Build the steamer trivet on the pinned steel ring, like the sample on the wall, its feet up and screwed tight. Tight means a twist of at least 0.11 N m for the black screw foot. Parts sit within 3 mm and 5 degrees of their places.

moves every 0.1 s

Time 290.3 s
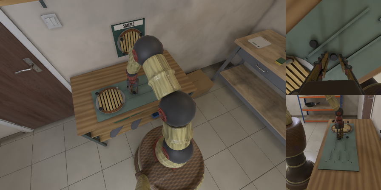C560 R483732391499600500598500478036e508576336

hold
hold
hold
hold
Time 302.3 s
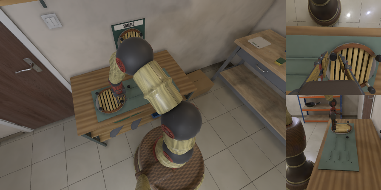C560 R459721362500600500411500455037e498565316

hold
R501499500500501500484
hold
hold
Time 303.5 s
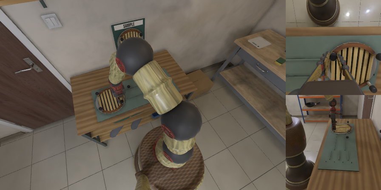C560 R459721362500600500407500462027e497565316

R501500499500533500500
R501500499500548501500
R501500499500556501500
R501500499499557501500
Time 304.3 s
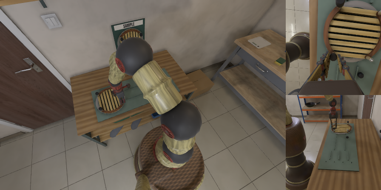C560 R459721362500600500459500591027e497565316

R501499499500557501500
R501499499500557501500
R501499499500557501500
R501499499500557501500
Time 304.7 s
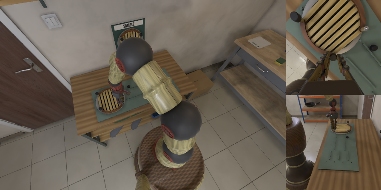C560 R459721362500600500541500591027e497565316

R501499499500556501500
R501499500500556501500
R501499500500557501500
R501499500500557501500
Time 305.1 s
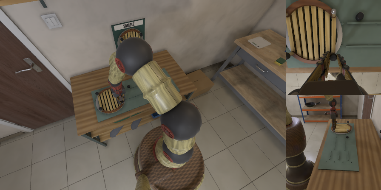C560 R459721362501600500595499531027e497565316

R501499500500557502500
R501499500500557502500
R501499500500557502500
R501499500500557502500
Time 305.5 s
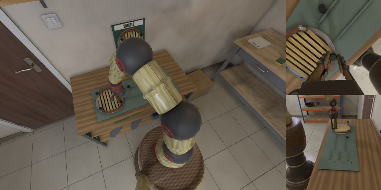C560 R459721362501600500587499451027e497565316

R501499500500557501500
R501499500500557501500
R501499500500556501500
R501499500500556501500
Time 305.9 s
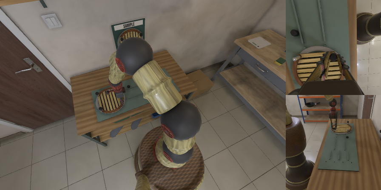C560 R459721362500600499522499402026e497565317

R501499500501557501500
R501499500501553501500
R501499500500534501500
hold
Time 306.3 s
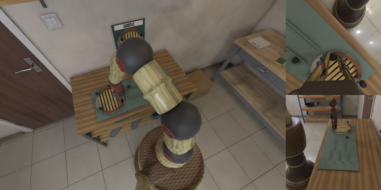C560 R459721362500600500461500408026e497565317

hold
hold
R501499500500500500510
R501499500500500500509
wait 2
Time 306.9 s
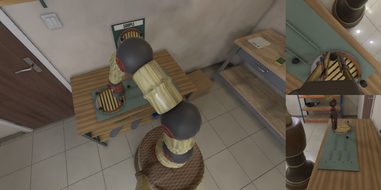C560 R459721363500600500461500408029e497565317

hold
hold
R502498499501488500500
R502498499501465500500
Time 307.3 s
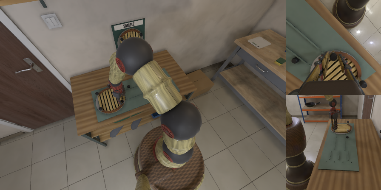C560 R460721362500600500468500405036e497565316

R501498499500449500500
R501498499500444500500
R501498500501443500500
R501498500501443500500
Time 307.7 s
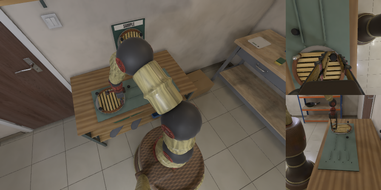C560 R460721362500600500544500410036e498565316

R501498499500443499500
R501499499500444499500
R501499500500444500500
R502499500501443500500
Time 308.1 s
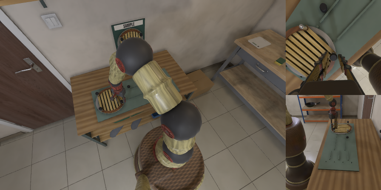C560 R459721362500600500596500472036e497565316

R502498500501443500500
R501498499500443500500
R501498499500443499500
R501499500501443499500
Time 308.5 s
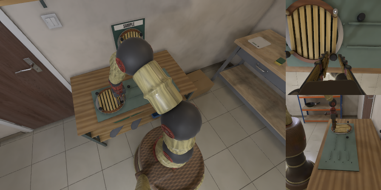C560 R459721362500600500585500553036e497565316

R501498500501444500500
R501498499500444500500
R502498499500443500500
R501499500501443500500
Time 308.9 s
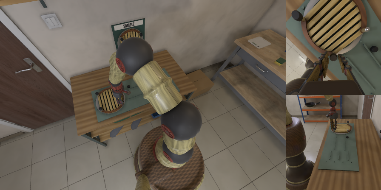C560 R459721362500600500518500598036e497565316

R501498500501443500500
R501498499501443499500
R501498500501443500500
R501499499500444500500
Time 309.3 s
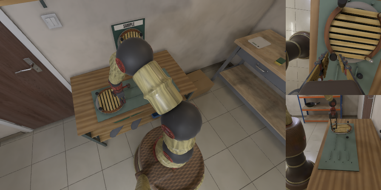C560 R459721362500600500438500579036e498565316

R501498500500444500500
R501498500501443500500
R501498500501443500500
R502499499501443499500
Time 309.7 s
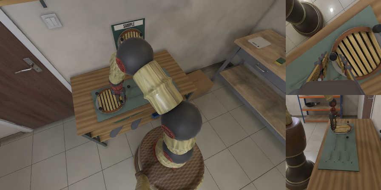C560 R459721362500600500400500507036e498565316

R501498499501452499500
R501498499500467500500
R501498499500481500500
hold
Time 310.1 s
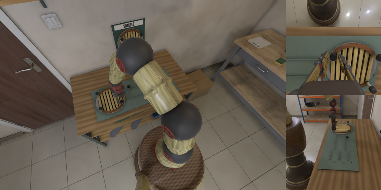C560 R459721362500600500410500456036e497565316

hold
hold
R501498499500500501485
hold
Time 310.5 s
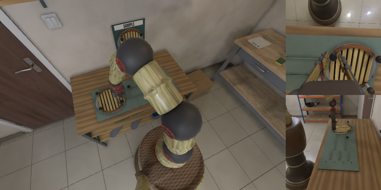C560 R459721362500600500411500455036e498565316

hold
hold
hold
hold
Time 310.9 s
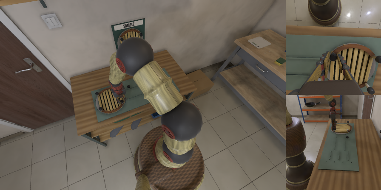C560 R459721362499600500411500455027e498565316

hold
hold
R501499500500504500500
R501500500500512500500
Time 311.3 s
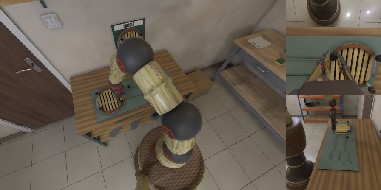C560 R459721362499600500409500459027e498565316

R501500500500525500500
R501500500499542500500
R501500500499553500500
R502500500500557500500
